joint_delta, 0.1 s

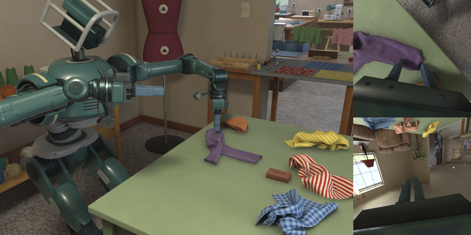R joints 104 72 -84 119 -101 20 -163, 521 -174 1111, 75 66 -8, -66 74 -10, 10. L joints 93 62 -90 102 -86 87 -110, 461 301 831, 4 -8 -100, -51 86 -8, 46. Torso joints 246. Base. Camera 1036 -873 1362, -51 78 -35, 84 54 -2

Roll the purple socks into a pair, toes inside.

L489503496503492488500500
